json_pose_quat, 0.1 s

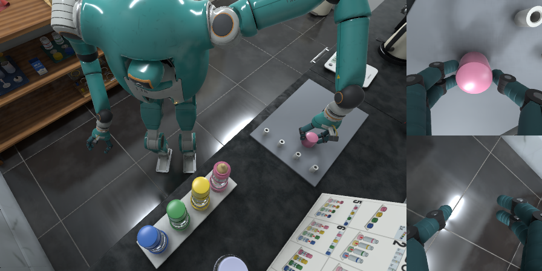R 153 -387 468, 35 -37 -86, -14 -93 34, 61, tips 0 -40 146, 12 39 147, -12 38 147. L 266 597 844, 1 0 -100, -6 -100 0, 42, tips 0 31 146, 12 -28 147, -12 -28 147. Base. Camera 683 169 1536, -51 2 -86, -2 100 3
{"right": {"position": [0.153, -0.387, 0.468], "rotation": [0.185, 0.964, -0.036, 0.190], "gripper": 0.061, "thumb": [0.000, -0.040, 0.146], "index": [0.012, 0.039, 0.147], "middle": [-0.012, 0.038, 0.147]}, "left": {"position": [0.266, 0.597, 0.844], "rotation": [0.001, -1.000, 0.028, -0.003], "gripper": 0.042, "thumb": [0.000, 0.031, 0.146], "index": [0.012, -0.028, 0.147], "middle": [-0.012, -0.028, 0.147]}, "base": [0.000, 0.000, 0.000]}

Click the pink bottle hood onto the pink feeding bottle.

{"right": {"gripper": 0.062, "index": [0.012, 0.039, 0.146], "middle": [-0.012, 0.039, 0.146]}, "left": {"position": [0.267, 0.597, 0.849], "gripper": 0.024, "thumb": [0.000, 0.017, 0.142], "index": [0.012, -0.019, 0.144], "middle": [-0.012, -0.018, 0.144]}}
